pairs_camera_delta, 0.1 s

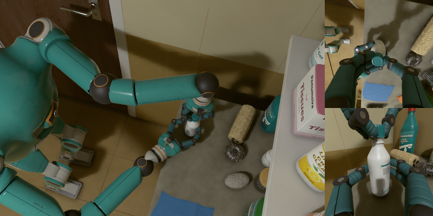R 110 63 1237, 75 -60 28, 66 69 -29, 38, tips 0 -27 144, 12 28 146, -12 28 146. L 117 30 1169, -3 42 91, 98 18 -4, 16, tips 0 16 145, 12 -17 146, -12 -18 146. Camera 1215, 2 -41 -91

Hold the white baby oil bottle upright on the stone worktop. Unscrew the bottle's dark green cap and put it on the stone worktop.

R: position x=+0 y=+0 z=+0 grip=-14 thumb thumb_x=+0 thumb_y=+28 thumb_z=-11 index index_x=+0 index_y=-26 index_z=-9 middle middle_x=+0 middle_y=-25 middle_z=-9 | L: position x=+0 y=-1 z=-3 grip=-15 thumb thumb_x=+0 thumb_y=-29 thumb_z=-16 index index_x=+0 index_y=+22 index_z=-10 middle middle_x=+0 middle_y=+25 middle_z=-11
